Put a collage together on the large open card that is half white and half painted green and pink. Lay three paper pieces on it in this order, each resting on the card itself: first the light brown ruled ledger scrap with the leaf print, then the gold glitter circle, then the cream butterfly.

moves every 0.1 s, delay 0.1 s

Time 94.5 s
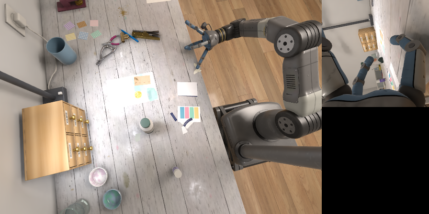C577 R535657355407515466536559428126t500398602i544500623m500597608r486500623e605603327

R508499501
hold
hold
R499499499
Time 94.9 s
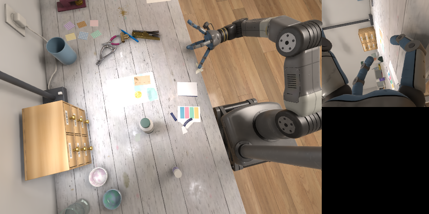C577 R537657356407514466536559428126t500398602i544500623m500597608r486500623e606602327

R498499499
R499497499
R499494499
R499490499m500501499
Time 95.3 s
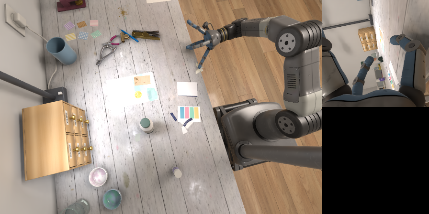C577 R536656356407515466536559428126t500398602i544500623m500599606r486500623e606602327

R499487499503500501500m500501499
R500483498514497501500
R502482496526495500500
R502483495532494501500
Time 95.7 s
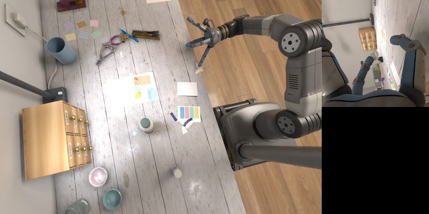C577 R536652355408517466537566434126t500398602i544500623m500599605r486500623e606599324

R502486494533492501500
R503490494532491501500
R505493494531490502500
R506496493531489502500
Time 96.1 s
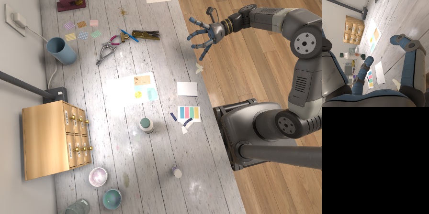C577 R537646353411534468540590484126t500398602i544500623m500600605r486500623e608589317

R507499493531488501500
R509502493530487501500
R510504493530486501500
R510506493530486501500
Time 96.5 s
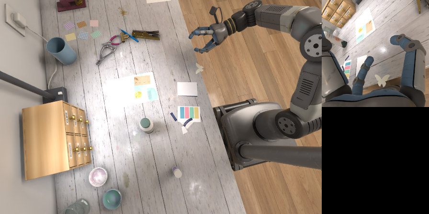C577 R540647350416546471536587533126t500398602i544500623m500600605r486500623e609584312

R511507493530485501500
R512508492529484500500
R513509492528483499500
R513509491528482499500
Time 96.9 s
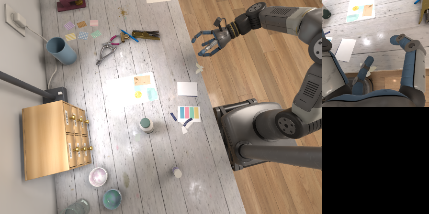C577 R544651348421556475525566571126t500398602i544500623m500600605r486500623e610581308

R512509491527481499500
R512510491526480499500
R513511491525479500500
R514516491523481501500
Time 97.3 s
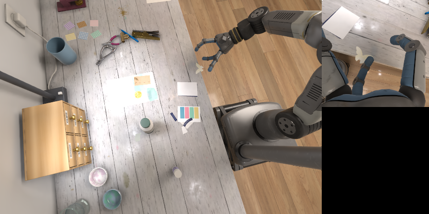C577 R550656344429568480497526597126t500398602i544500623m500600605r486500623e612578303

R514520492520484502500
R510519495513490502500
R505515498506496503500
R502508499
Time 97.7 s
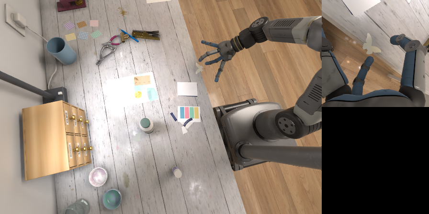C577 R554664342431571483478502598126t500398602i544500623m500600605r486500623e612578304

hold
hold
hold
hold
R501502499
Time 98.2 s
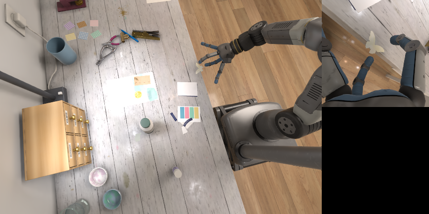C577 R555666342430570483477500597126t500398602i544500623m500600605r486500623e612579305

R501506498
R501510498
R500512498
R497509497
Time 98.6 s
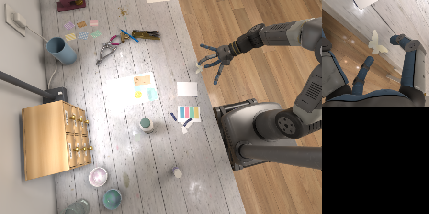C577 R554671341430569483477500597126t500398602i544500623m500600605r486500623e611581307

R493505496
R491500497
R491497497
R493494497
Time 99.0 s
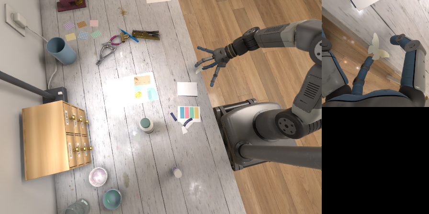C577 R551672340430570483477500597126t500398602i544500623m500600605r486500623e609581307

R495491498
R497491499
R499493499
R500495499r502500500
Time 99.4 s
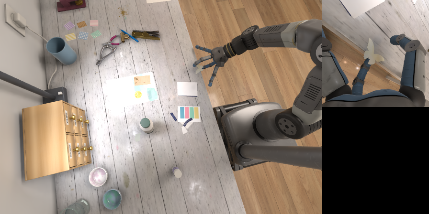C577 R549669339430570483477500597126t500398602i544500623m500600605r485500624e609580306

Rr505500499
Rr507500498
Rr509500497
Ri491500500r502500498
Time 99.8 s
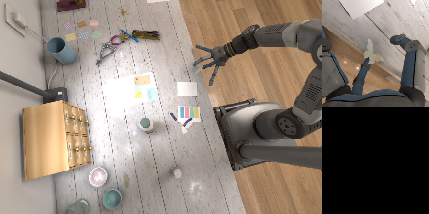C577 R549669339430570483477500597126t500398602i544500623m500600605r485500624e609580305

Ri493500502r499500498
Ri491500501r497500499
Ri491500500r504500499
Ri489500500
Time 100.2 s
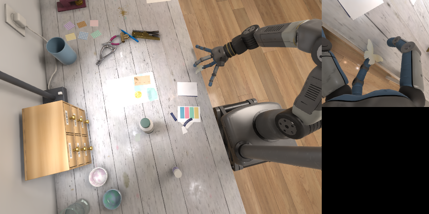C577 R549669339430570483477500597126t500398602i535500625m500600605r484500623e609580305

Ri490500499r505500500
R500499500i490500499r506500499
Ri489500498r508500498
Ri490500498r509500497
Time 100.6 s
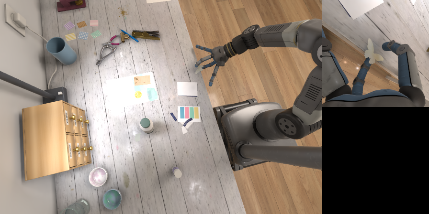C577 R549669339430570483477500597126t500398602i525500624m500600605r485500624e609580305

Ri490500498r510500496
Ri490500498r511500495
Ri490500497
Ri490500497r509500495
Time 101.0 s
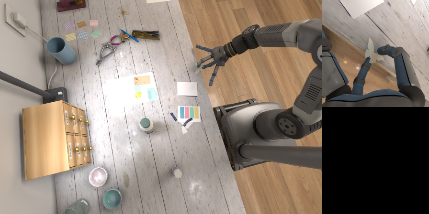C577 R549669339430570483477500597126t500398602i512500621m500600605r486500624e609580305

Ri490500496r508500495
Ri490500496r507500496
Ri491500496r507500496
hold
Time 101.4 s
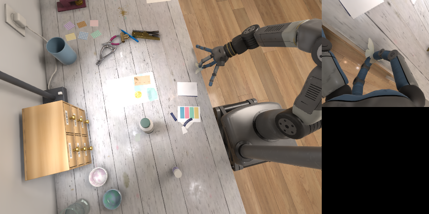C577 R549669340430570483477500597126t500398602i502500618m500600605r487500623e609580305

Ri496500498
R499498499
R499497499
R498494499
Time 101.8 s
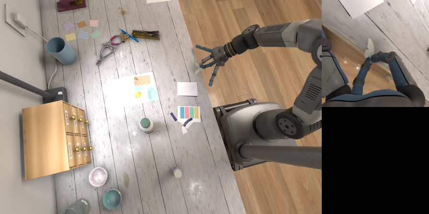C577 R549669340430570483477500597126t500398602i497500615m500600605r486500623e609580305

R497490498r508500497
R494484497r509500497
R492481497
R492481498i498500498r504500499
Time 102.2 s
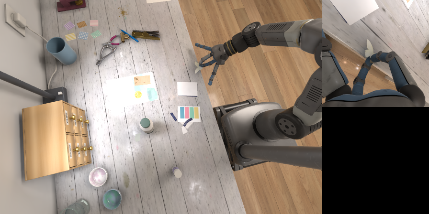C577 R546663339430570483477500597126t500398602i498500616m500600605r489500623e609578302

R494484498i497500497r501500500
R497491499i496500496r499500500
Ri495500496r497500500
R501499499i495500497r496500500
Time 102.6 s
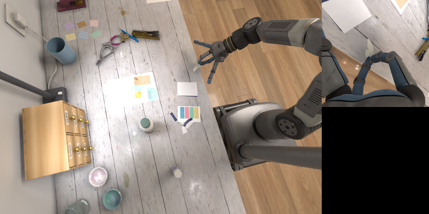C577 R544659338430570483477500597126t500398602i496500613m500600605r487500623e609577300

hold
R500498499
R498496498499499503500i504500503r502500500
R495494496498497507500i504500503
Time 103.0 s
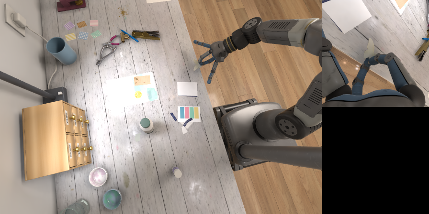C577 R544658338429568482476500597126t500398602i493500612m500600605r484500623e609577300

R490491494497496511500
R485488491497496514500
R478487487496495514500
R470489483496494512500
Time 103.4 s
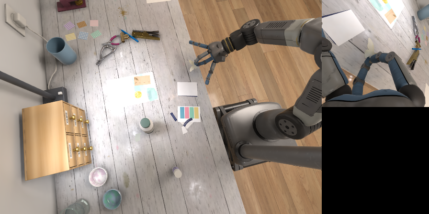C577 R538654335420555476471500596126t500398602i496500615m500600605r486500623e608578302

R463492480498494508500
R459495478500494503500
R458497477500495500500
R458498477500496499500
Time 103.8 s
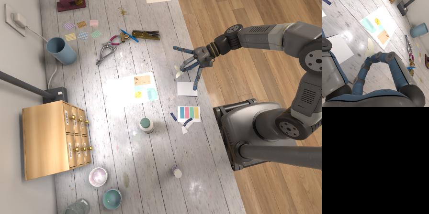C577 R521652325419547466462500592126t500398602i497500615m500600605r486500623e601581303

R458499477501496498500
R458500477502497498500
R458502477502498497500
R460504479502498495500
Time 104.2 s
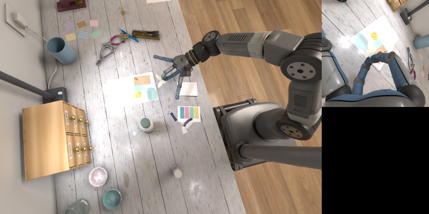C577 R499652314423552463457500590126t500398602i497500615m500600605r486500623e588586299

R470510483504499492500
R481517489506500489500
R490518494506500487500
R496517497506501487500
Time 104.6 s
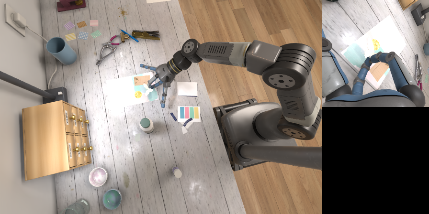C577 R489660308433566466455501590126t500398602i497500615m500600605r486500623e580591297

R500514498506501488500
R500511498506501490500
R500508499505501492500
R500506499504501493500
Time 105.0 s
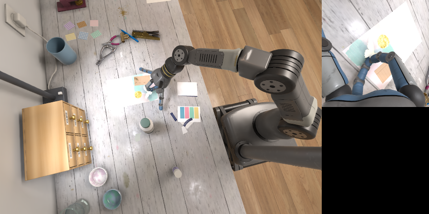C577 R489666308444578473457500590126t500398602i497500615m500600605r486500623e577594295

hold
hold
hold
hold
Ri506500505
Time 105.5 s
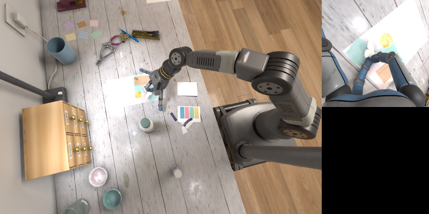C577 R488667308446581475458500591126t500398602i497500615m500600605r486500623e576594294

Ri508500504
hold
Ri507500501
Ri508500502
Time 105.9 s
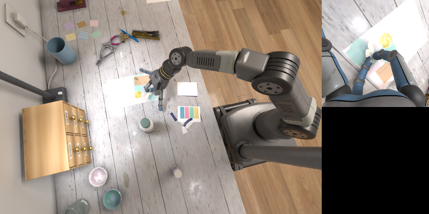C577 R488667308446581475458500591126t500398602i504500618m500600605r486500623e576594294

Ri508500502
Ri509500503
Ri509500502
Ri510500502
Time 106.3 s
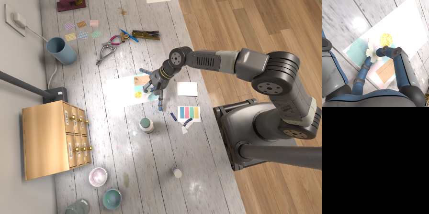C577 R488667308446581475458500591126t500398602i514500621m500600605r486500623e576594294

Ri510500502
Ri510500502
Ri510500502
Ri510500501
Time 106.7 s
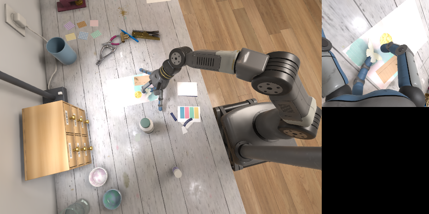C577 R488667308446581475458500591126t500398602i525500623m500600605r486500623e576594294

R503499501i510500501
R506499502i510500500
R510498503i510500500
R512497504i510500499
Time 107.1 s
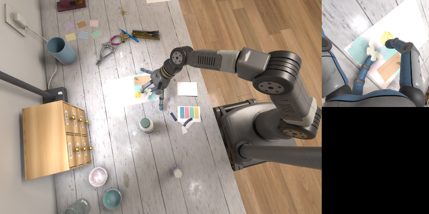C577 R491667309446581475458500591126t500398602i536500624m500600605r486500623e577593295

R513493505i508500499
R514488505
R514483505
R514478506
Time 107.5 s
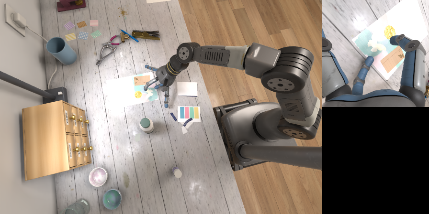C577 R496662312446581475458500591126t500398602i544500623m500600605r486500623e582589295

R518470508i501500500
R522462510
R525458510500500501500
R524460509
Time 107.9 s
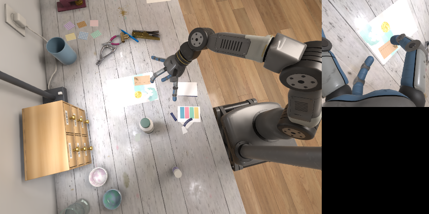C577 R505647316446580475458499591126t500398602i544500623m500600605r486500623e591582293

R519467507501500501500
R514477505
R508488503
R503495501
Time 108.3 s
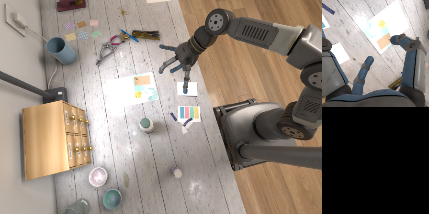C577 R511637319445580476458498591126t500398602i544500623m500600605r486500623e596578292

hold
hold
Rt500521517i513500500m500496504r494500500
Rt500522518i508500501m500487511r491500501
Rt500522516i507500501r485500505
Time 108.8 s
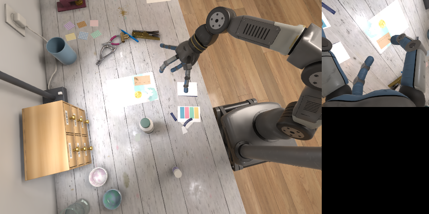C577 R511637319445580476458498591126t500407611i550500624m500598607r484500623e596578292

Rt500515508i505500501m500487510r485500504
Ri505500501m500487508r485500503
Ri505500501r484500502
Ri505500500m500493504r484500501
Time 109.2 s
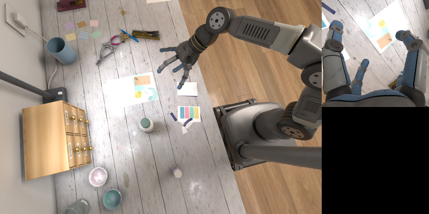C577 R511637319445580476458498591126t500425622i556500625m500584618r470500628e596578292

Ri505500500m500493503r484500500
Ri506500500r484500499
Rr484500498
Ri505500499r484500497
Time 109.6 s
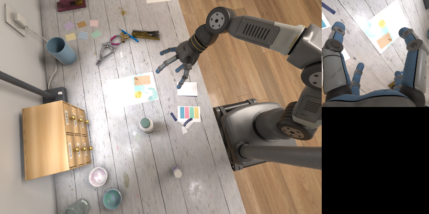C577 R511637319445580476458498591126t500427623i563500625m500575623r451500628e596578292

Ri506500499m500499500r484500496
Ri506500499r486500496
Ri505500499r490500497
Ri503500499
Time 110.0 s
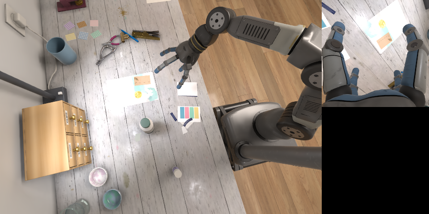C577 R511637319445580476458498591126t500427623i570500624m500573623r431500624e596578292

hold
hold
hold
hold
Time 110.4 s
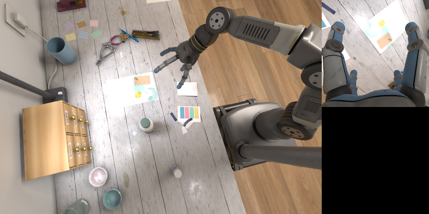C577 R511637319445580476458498591126t500427623i572500623m500573623r428500623e596578292

hold
hold
hold
hold
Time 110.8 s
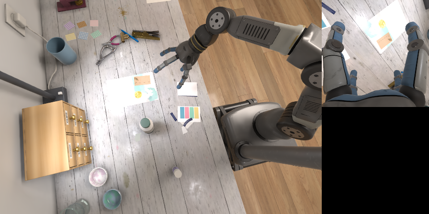C577 R511637319445580476458498591126t500427623i573500623m500573623r428500623e596578292

done
